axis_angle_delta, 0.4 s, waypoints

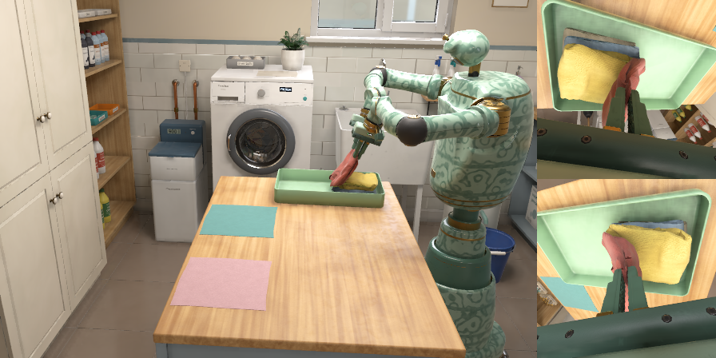R 450 -55 187, 30 18 -94, -95 -5 -32, 6. L 456 55 189, 32 -19 -93, 95 4 31, 6. Base. Camera 677 1869 778, 6 -93 -36, -100 -7 1

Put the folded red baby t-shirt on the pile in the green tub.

right position: -4.4 -0.1 -3.6; rotation: -0.06 -1.00 0.00 6.2; gripper: 0.6
left position: -4.3 -0.1 -3.6; rotation: 0.07 -1.00 0.01 6.3; gripper: 0.4
base: 0.0 0.0 0.0
